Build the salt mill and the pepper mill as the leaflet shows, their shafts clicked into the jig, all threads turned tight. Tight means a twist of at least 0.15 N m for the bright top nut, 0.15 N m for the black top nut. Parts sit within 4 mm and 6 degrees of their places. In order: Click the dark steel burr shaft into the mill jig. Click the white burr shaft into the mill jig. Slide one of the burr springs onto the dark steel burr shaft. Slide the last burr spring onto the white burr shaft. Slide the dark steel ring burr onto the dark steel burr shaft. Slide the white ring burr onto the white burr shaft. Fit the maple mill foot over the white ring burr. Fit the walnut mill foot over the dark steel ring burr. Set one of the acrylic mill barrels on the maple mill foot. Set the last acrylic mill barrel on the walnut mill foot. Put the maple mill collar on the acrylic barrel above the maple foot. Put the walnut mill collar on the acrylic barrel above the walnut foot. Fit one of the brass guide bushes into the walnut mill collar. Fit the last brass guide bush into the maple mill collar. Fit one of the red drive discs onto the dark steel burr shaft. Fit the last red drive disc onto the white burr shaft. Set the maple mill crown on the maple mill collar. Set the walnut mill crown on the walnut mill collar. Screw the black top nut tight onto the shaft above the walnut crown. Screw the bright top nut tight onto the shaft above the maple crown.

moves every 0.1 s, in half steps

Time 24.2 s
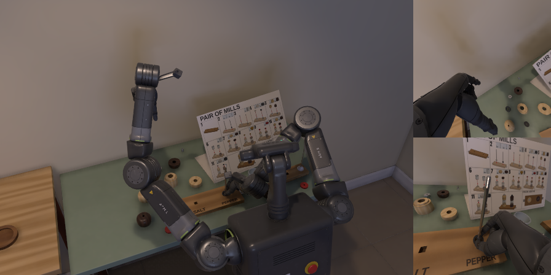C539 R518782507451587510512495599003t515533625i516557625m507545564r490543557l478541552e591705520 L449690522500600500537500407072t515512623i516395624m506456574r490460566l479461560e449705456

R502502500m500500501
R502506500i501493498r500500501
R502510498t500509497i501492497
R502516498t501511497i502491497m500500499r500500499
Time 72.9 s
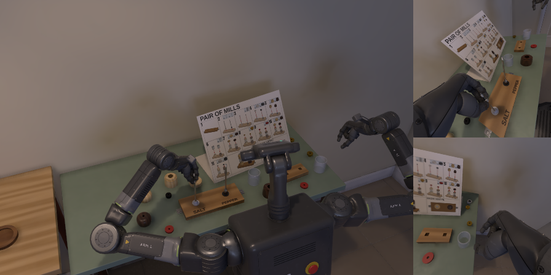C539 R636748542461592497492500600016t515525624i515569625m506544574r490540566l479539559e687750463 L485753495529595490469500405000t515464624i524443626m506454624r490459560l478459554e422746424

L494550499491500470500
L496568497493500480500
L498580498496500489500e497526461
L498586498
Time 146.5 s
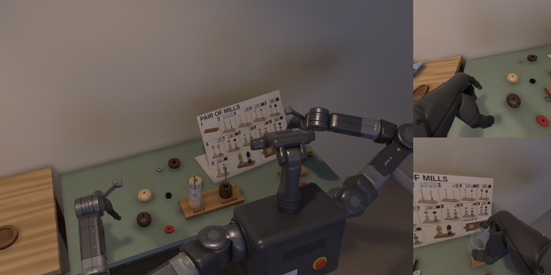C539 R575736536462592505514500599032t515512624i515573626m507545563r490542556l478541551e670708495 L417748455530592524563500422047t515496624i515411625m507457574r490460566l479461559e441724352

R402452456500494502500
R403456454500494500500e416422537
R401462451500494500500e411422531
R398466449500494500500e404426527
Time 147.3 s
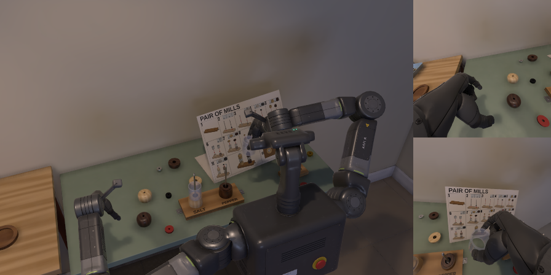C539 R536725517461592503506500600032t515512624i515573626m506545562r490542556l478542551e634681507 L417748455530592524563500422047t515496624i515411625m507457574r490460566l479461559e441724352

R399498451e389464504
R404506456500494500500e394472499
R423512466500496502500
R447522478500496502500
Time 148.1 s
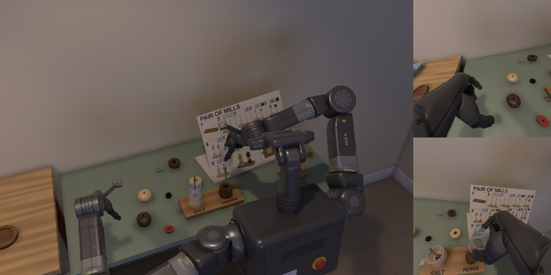C539 R516730508461592501502500600032t515512624i515573626m506545562r490542556l478542551e609676508 L417748455530592524563500422047t515496624i515411625m507457574r490460566l479461559e441724352

R502502500
hold
hold
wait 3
R504496501
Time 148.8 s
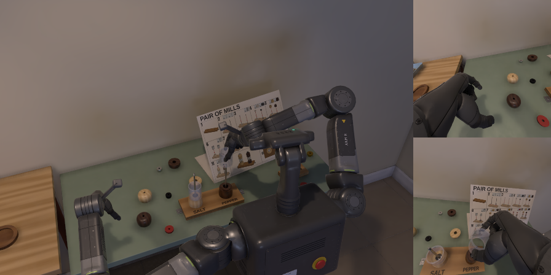C539 R516731508461592501502500600032t515512624i515573626m506545562r490542556l478542551e609676508 L417748455530592524563500422047t515496624i515411625m507457574r490460566l479461559e441724352

R506496501
hold
hold
hold
R502508500
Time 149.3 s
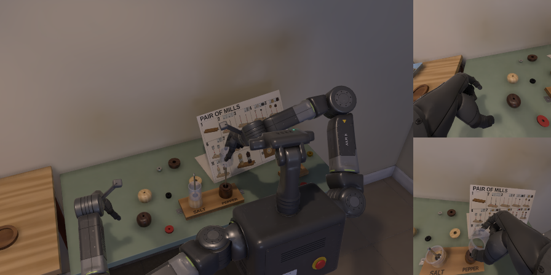C539 R517730508461592501502500600032t515512624i515573626m506545562r490542556l478542551e610676508 L417748455530592524563500422047t515496624i515411625m507457574r490460566l479461559e441724352

R502522498
R502548498
R502572500
R502592502
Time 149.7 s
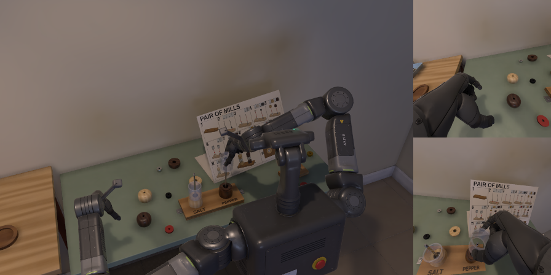C539 R517738508461592501502500600032t515512624i515573626m506545562r490542556l478542551e608679510 L417748455530592524563500422047t515496624i515411625m507457574r490460566l479461559e441724352

R502602502e467536523
R502596500
R502584498
R502558498
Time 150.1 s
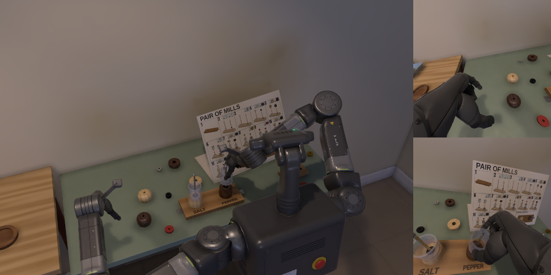C539 R517757508461592501502500600032t515512624i515573626m506545562r490542556l478542551e602686514 L417748455530592524563500422047t515496624i515411625m507457574r490460566l479461559e441724352

R502534500
R502512500
R502504500
hold
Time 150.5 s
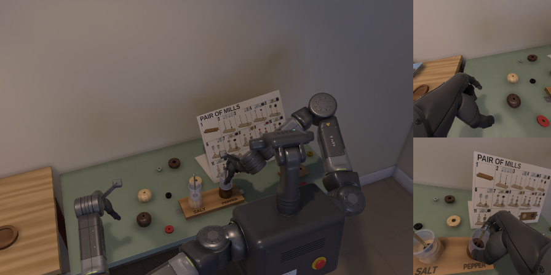C539 R517761508461592501502500600032t515512624i515573626m506545562r490542556l478542551e600689516 L417748455530592524563500422047t515496624i515411625m507457574r490460566l479461559e441724352

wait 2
R502500500
R502502500
R502504500
R500508500
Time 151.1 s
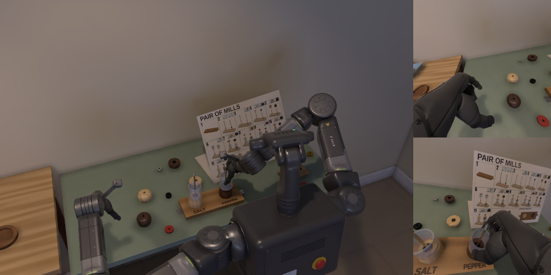C539 R517762508461592501502500600032t515512624i515573626m506545562r490542556l478542551e600689516 L417748455530592524563500422047t515496624i515411625m507457574r490460566l479461559e441724352

R500510498
R500510498
hold
R502502500
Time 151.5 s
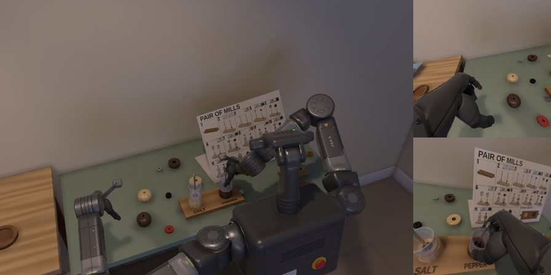C539 R516764508461592501502500600032t515512624i515573626m506545562r490542556l478542551e599690516 L417748455530592524563500422047t515496624i515411625m507457574r490460566l479461559e441724352

hold
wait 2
R502498500500496500500t500510499i501490498r500501500 L512502512500504500500t500502500i500498500
R502498500500494500500t500504500i500496499 L524508527500508500500t500506500i500494500
Rt500499500i500501500r500499500 L544518551500518500500
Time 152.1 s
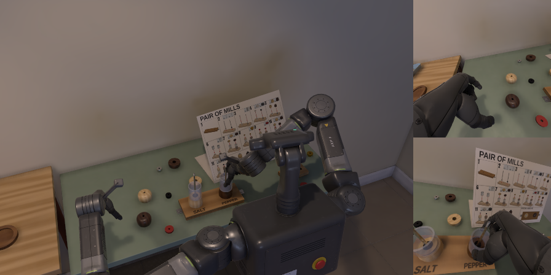C539 R517764507461592500500500600033t515512624i515574625m506545562r490543556l478542551e599690516 L419749457531592524561500421050t515498624i515409625m507457574r490460566l479461559e440724353

Rt500499500i500501500r500499500 L560526570500524500500
R506492501t500498500i500502500 L572532582500530500500
R510480502t500498500i500502500 L577532589500532500500
R518460501500502500500t500495500i500506500m500500501r500500501l500500501 L581534590500532500500
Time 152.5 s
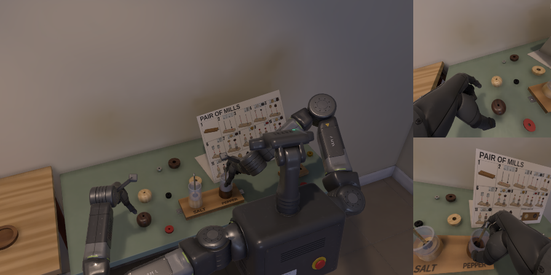C539 R517763508461592500500500600036t515510624i515576625m506545562r490542556l478542551e601690516 L431755471535592517546499411056t515502624i515405625m507457574r490460566l479461559e433725364

R528444503500504500500t500492500i500512500m500499505r500500503l500498503 L581532592502532500500
R543432508t500495500m500498507r500499503l501497504e560462481 L581534590502532500500
R558426517t500499500m500498507r500499507l500499504 L579532590502532500500
R574422530t501503500i501501500m500500506l500500503 L581534590500532500500
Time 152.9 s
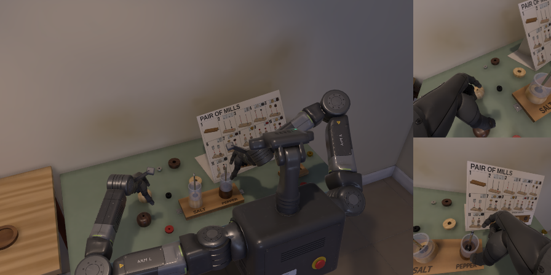C539 R524751509461592501501500600047t515504624i514587626m506543569r490541560l479539554e612684513 L446762488538592510526500403056t515502624i515405625m507457574r490460566l479461559e426728382

R587424538m500500505l500500502 L581534590500530500500e481524613
R596430544500498500500r500500502l500500502 L581534590500530500500e489520614
R599440547500496500500r500500502 L579532590502532500500
R605454548l500500502 L579534590502532500500
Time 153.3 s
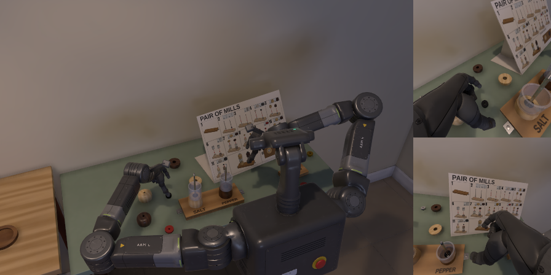C539 R541738518461592500500500600044t516506624i515587626m506543574r490541565l478540557e637685508 L461769505539592502505499400056t515502624i515405625m507457574r490460566l479461559e423732404

R609466550500498500500 L580532588502532500500
R613480551500498500500e622564453 L580532586500530500500
R615492549500496500500l501500501e613574448 L573528580500528502500
R615504548500496500500e604582444 L556522561502520500500
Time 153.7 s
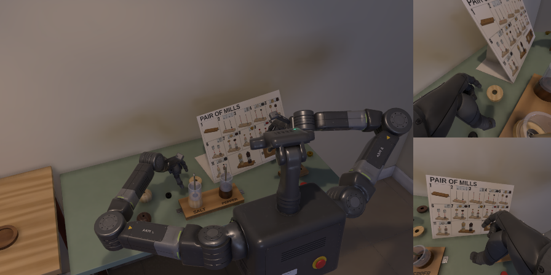C539 R562734527461592499498500600044t516506624i515587626m506543574r490541566l478539559e660697500 L475775521539592493485499401056t515502624i515405625m507457574r490460566l479461559e427738427

R616514546e592588442 L538514539502514500500
R616522542500498500500 L517508517
R614526535 L507502505
R614530531500496498500
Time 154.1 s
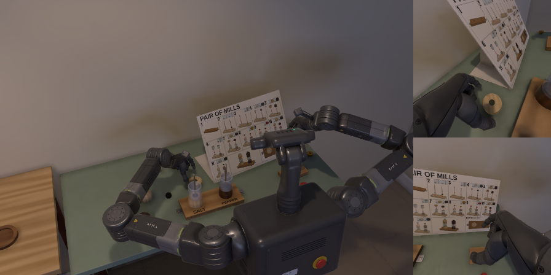C539 R584737536460592498497500600044t516506624i515587626m506543574r490541566l479540559e677715488 L480777527538592491479500402056t515502624i515405625m507457574r490460566l479461559e430740434

R615532527
R620532524500496498500 L498498498
R618530520
R619526514500498500500e523574427
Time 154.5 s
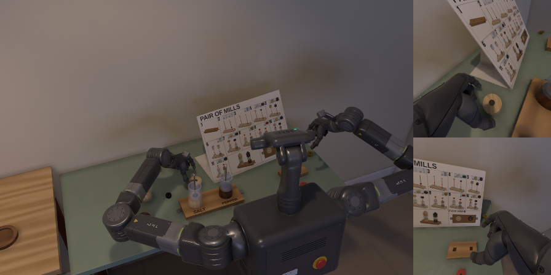C539 R606744541461592497494500600044t516506624i515587626m506543574r490541566l479540559e685731474 L481777527538592492479500402056t515502624i515405625m507457574r490460566l479461559e430740434

R621522508500498500500e517570432
R620516502e509564441
R612514498500498498500e505550448
R586506497e503532464
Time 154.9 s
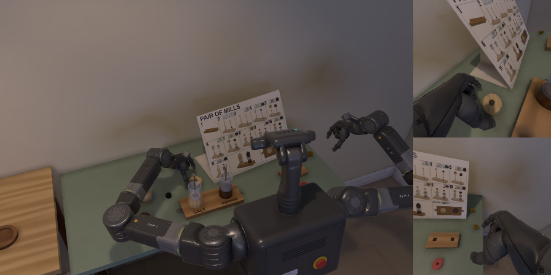C539 R629748542460592497493500600044t516506624i515587626m506543574r490541566l479540559e687743462 L481777527538592492479500402056t515502624i515405625m507457574r490460566l479461559e430740434

R557502498500498498500e499522482
R527500497500498498500e499510492
R509498498
hold
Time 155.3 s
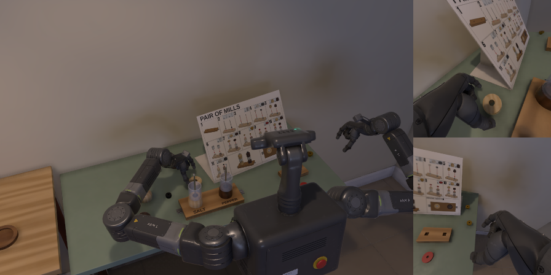C539 R637749542461592497492500600044t516506624i515587626m506543574r490541566l479540559e687746459 L481777527538592492479500402056t515502624i515405625m507457574r490460566l479461559e430740434

hold
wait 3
R496496497 L497498495
R494496497
hold
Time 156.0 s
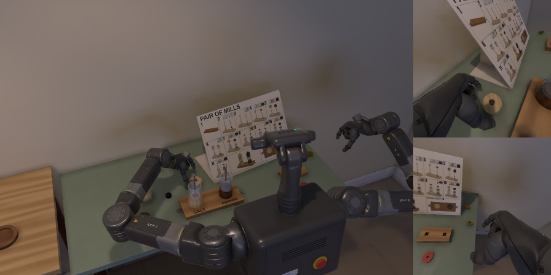C539 R637748542461592497492500600044t516506624i515587626m506543574r490541566l479540559e687745459 L480777527538592492479500402056t515502624i515405625m507457574r490460566l479461559e430740434

L498498498
hold
hold
L503510496t500495500i500504500
L509522496500502500500t500494500i500505500
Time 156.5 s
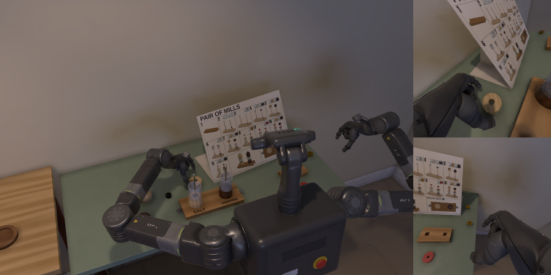C539 R636748542461592497492500600044t516506624i515587626m506543574r490541566l479540559e687745459 L481778526538592491479500402052t515499624i515407625m507457574r490460566l479461559e430740433

L515536495t500494500
L517538495t500494500i500505500
L515536495t500494500i500505500
L511524496t500495500i500505500
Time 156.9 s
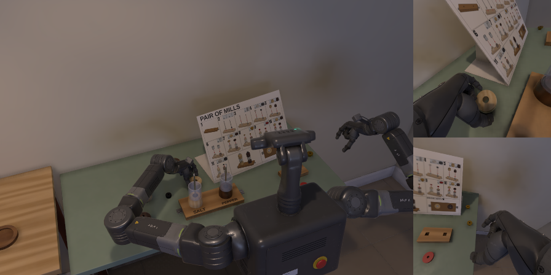C539 R636748542461592497492500600044t516506624i515587626m506543574r490541566l479540559e687745459 L484785526538592491478500402042t515492624i515413625m507457574r490460566l479461559e431743434

L505512497t500495500i500505500
Lt500496500i500505500
Lt500496500i500505500
L498498498t500497500i500505500
Lt500497500i500505500
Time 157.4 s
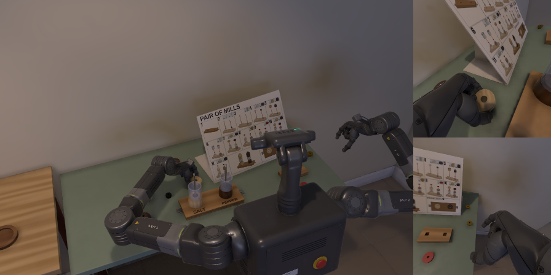C539 R636748542461592497492500600044t516506624i515587626m506543574r490541566l479540559e687745459 L484787526538592491478500402035t515488624i515419625m507457574r490460566l479461559e431744434

Li501503500
Lt501493500i501507500m500500498r500500498l500500499
Lt501489499i501511499m500500497r500500497l501500497
Lt501489499m500500497
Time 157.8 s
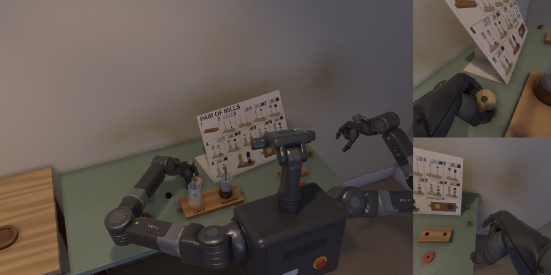C539 R636748542461592497492500600044t516506624i515587626m506543574r490541566l479540559e687745459 L484787525538592491478500402033t515487624i515421626m507457572r490460564l479461557e431744434

Lt501487498i501512498m500500497r500500497
Lm500500497r500500497l500500498
L498494498m500500497l500500498
L498486498m500500497r500500497l500500498e498488500
L498470498m500500497r500500497l500499498e496480499
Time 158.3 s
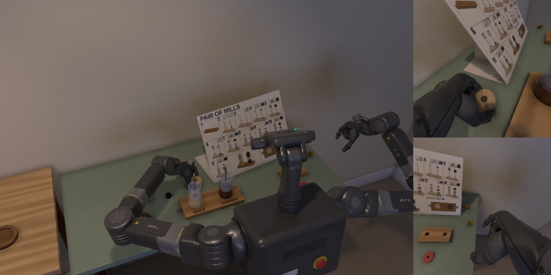C539 R636748542461592497492500600044t516506624i515587626m506543574r490541566l479540559e687745459 L484786525538592491478500402033t515486624i515421625m507457568r490460560l479461555e431743434

L497450493
L495428485m500500497r500499498l500499498
L493406474
L492394464
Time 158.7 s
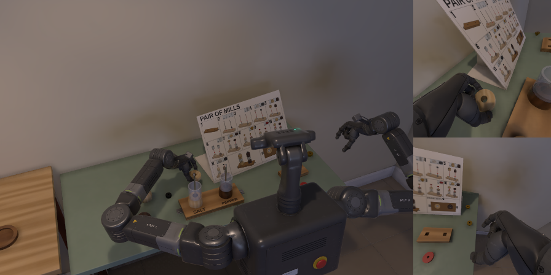C539 R636748542461592497492500600044t516506624i515587626m506543574r490541566l479540559e687745459 L484774523538592491478500402033t515486624i515421625m507457565r491459558l479460552e429738432

L492388456500498500500t500488499m500499498r499499499l500499499
L493390450e487452471
L494390446e488452467
L496394442i501512499m500499500r500499499l500499499e490456468
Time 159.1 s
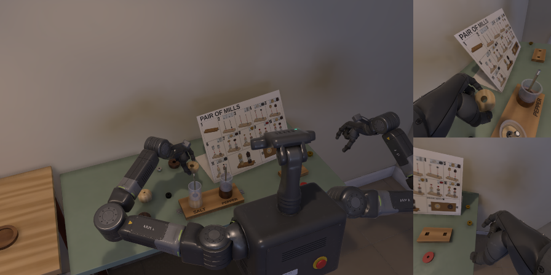C539 R636748542461592497492500600044t516506624i515587626m506543574r490541566l479540559e687745459 L482753515538592492479500402033t515486624i515421625m507456563r490458557l478459551e426729426

L502396435
L507412428
L512432425500502500500
L514464433
